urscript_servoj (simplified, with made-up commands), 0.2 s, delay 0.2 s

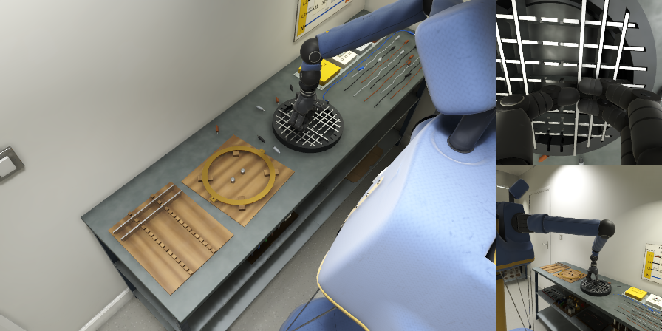R joints 91 65 -119 110 -64 -9 46, 613 -469 40, 0 0 -100, 4 100 0, 0, tips 0 -11 158, 15 8 159, -15 9 159. Torso joints 798. Camera 45 555 1233, 40 -47 -79, -76 -65 0
servoj([1.5968, 1.1323, -2.0767, 1.9240, -1.1151, -0.1530, 0.7976])
rq_move(255)
set_thumb([0.000, -0.011, 0.158])
set_index([0.015, 0.008, 0.159])
set_middle([-0.015, 0.009, 0.159])
set_torso([0.798])

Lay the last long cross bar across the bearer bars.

servoj([1.5804, 1.1270, -2.0806, 1.9127, -1.0989, -0.1582, 0.7911])
set_thumb([0.000, -0.003, 0.154])
set_index([0.015, 0.003, 0.157])
set_middle([-0.015, 0.003, 0.157])
set_torso([0.797])
